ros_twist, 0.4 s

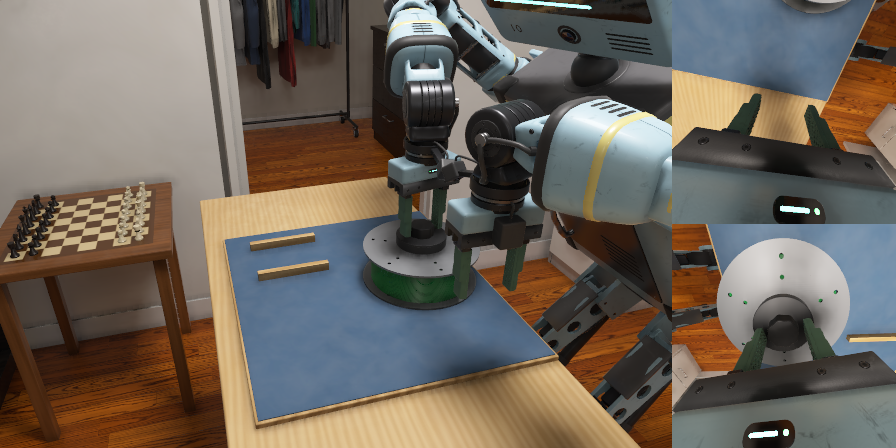R 430 4 117, 0 1 -100, 98 20 0, 53. L 431 221 136, 1 1 -100, -100 1 -1, 62. Base. Camera 770 747 543, -22 -86 -46, -97 26 -2

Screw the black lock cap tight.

right_twist: {linear: {x: -0.003, y: -0.001, z: -0.004}, angular: {x: 0.00, y: 0.02, z: 0.67}}
right_gripper: {position: 0.053}
left_twist: {linear: {x: 0.000, y: 0.000, z: 0.000}, angular: {x: 0.00, y: 0.00, z: 0.00}}
left_gripper: {position: 0.062}
cmd_vel: {linear: {x: 0.000, y: 0.000}, angular: {z: 0.000}}
